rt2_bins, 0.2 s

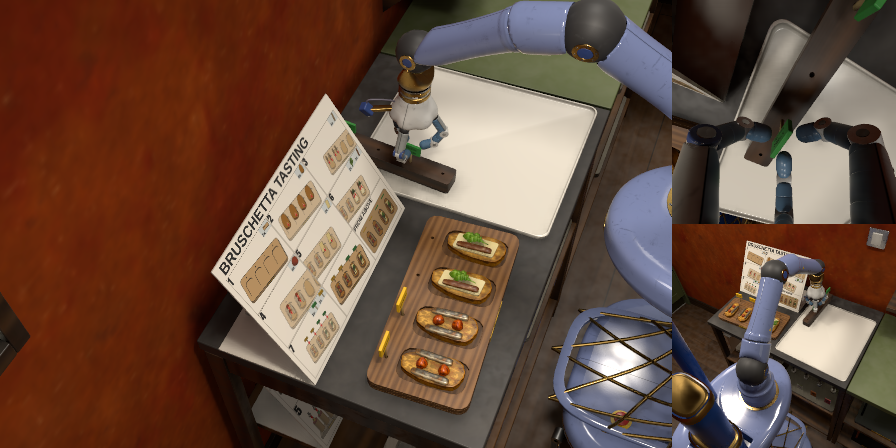R 624 42 74, 4 0 -100, -6 -100 0, 30, tips 0 -23 133, 20 12 133, -19 11 132. Base. Camera 186 1116 1309, 31 -54 -78, -90 -43 -7

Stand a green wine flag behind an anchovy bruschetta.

0 128 128 125 128 128 128 201 128 128 128 128 128 128 128 128 128 128 128 128
